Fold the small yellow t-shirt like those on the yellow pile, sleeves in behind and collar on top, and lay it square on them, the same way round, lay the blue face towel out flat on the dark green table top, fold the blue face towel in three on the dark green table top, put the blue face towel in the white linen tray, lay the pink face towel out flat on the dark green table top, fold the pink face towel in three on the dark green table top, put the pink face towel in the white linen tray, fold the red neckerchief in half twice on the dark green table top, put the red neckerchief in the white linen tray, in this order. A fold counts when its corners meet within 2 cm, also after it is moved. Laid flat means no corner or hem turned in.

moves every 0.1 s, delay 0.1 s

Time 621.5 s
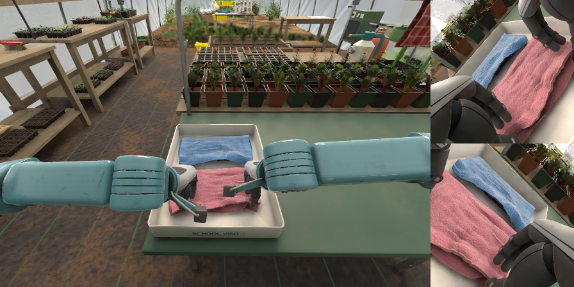C540 R526600316500600492499508600020t515529624i521565626m504565626e600547289 L486599312500600500480500402019t515470624i521436626m504436625e408560288 E500540

R498478492504500500500 L492478496500492500500
R498479491504499500500 L491479495500491500500
R498480491503500500500 L491481495500491500500e500482503
R499484492502500500500 L492486496500492501500e500480504
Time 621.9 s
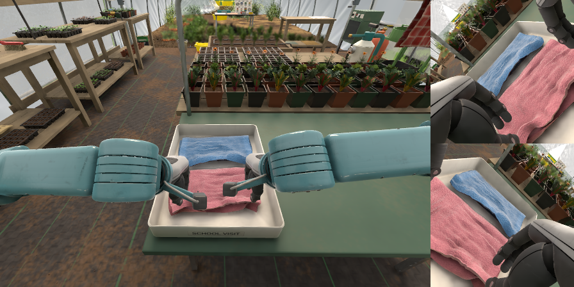C540 R525591312500600498499502600019t515530624i521564626m504564626e600543290 L483591310500600500493500400019t515470624i521436626m504436625e409556289 E500540

R499489494502500500500e498490501 L493490497500493501500e500484503
R500496497 L496495499
L499498500500498500500
R500500500
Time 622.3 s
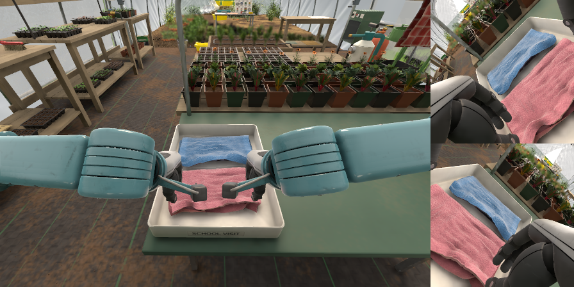C540 R525587310500600500499500600019t515530624i521564626m504564626e599539290 L481587309500600500501500400019t515470624i521436626m504436625e409550290 E500540

hold
Lt500498500i500504500m500503500
R501502500499500500500 L499503500t500495500i500506500m500505500e497498499
R503505500498500500500 L498506501i500506500m500505500e495496498
